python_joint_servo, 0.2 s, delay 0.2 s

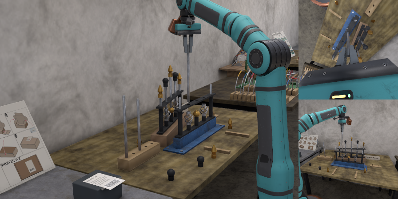R joints 19 1 71 0 107 16, 598 -186 1215, 0 0 -100, 58 82 0, 11. Base. Camera -493 1232 1410, 67 -70 -23, -73 -68 -3
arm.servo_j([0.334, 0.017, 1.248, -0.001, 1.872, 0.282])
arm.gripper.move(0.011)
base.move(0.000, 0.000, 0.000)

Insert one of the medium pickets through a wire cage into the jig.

arm.servo_j([0.331, 0.007, 1.285, -0.001, 1.845, 0.285])
arm.gripper.move(0.000)
